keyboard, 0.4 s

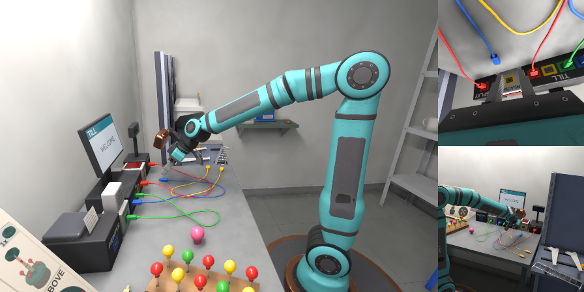R -214 415 843, -62 79 2, -3 0 -100, 31. Camera 1249, 1 34 94, 100 -3 0

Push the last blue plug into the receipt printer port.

> d7 f12 w23 e1 j1
